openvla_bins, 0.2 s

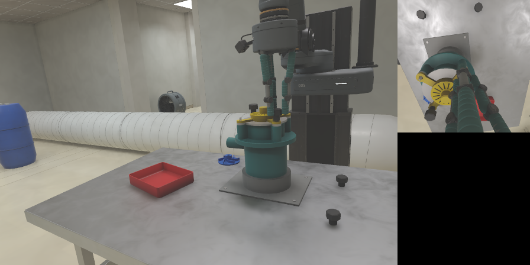R 191 -58 643, 10 97 23, 5 23 -97, 25. Camera 1104, -9 -97 -23

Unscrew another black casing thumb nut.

128 128 128 132 162 136 80
